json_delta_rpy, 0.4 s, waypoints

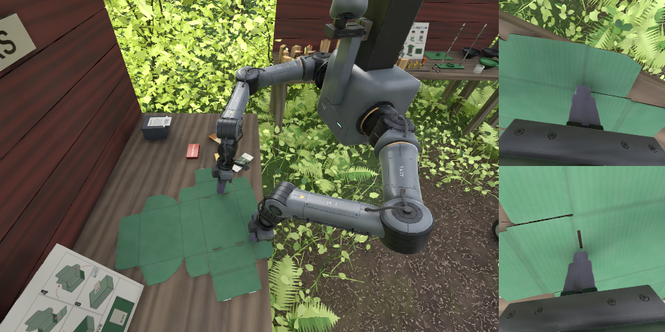R 566 56 30, 23 16 -96, -8 99 14, 0. L 485 304 33, 24 -14 -96, 7 99 -13, 0. Base. Camera 626 721 855, -19 -67 -72, -97 25 2

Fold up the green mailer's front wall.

{"right": {"position": {"x": 16.6, "y": 10.6, "z": 29.5}, "rotation": {"roll": 1.3, "pitch": -4.5, "yaw": 18.6}}, "left": {"position": {"x": -18.7, "y": -39.7, "z": 25.2}, "rotation": {"roll": 3.6, "pitch": 1.8, "yaw": -20.8}, "grip": 0.02}, "base": {"forward": 0.1, "left": 0.1, "turn_left": 0.0}}
